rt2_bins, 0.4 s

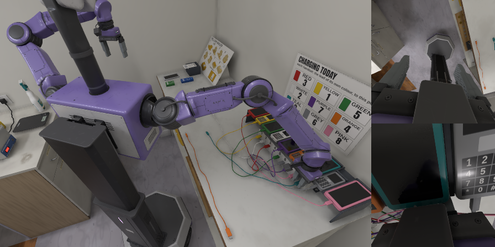R 174 -763 55, 0 0 -100, -81 -59 0, 24. L 388 172 488, 0 0 -100, 0 -100 0, 94. Base. Camera -364 -493 828, 68 30 -67, 33 -94 -9

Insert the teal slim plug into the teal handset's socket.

0 123 161 183 129 127 139 167 128 128 128 128 128 128 0 128 128 128
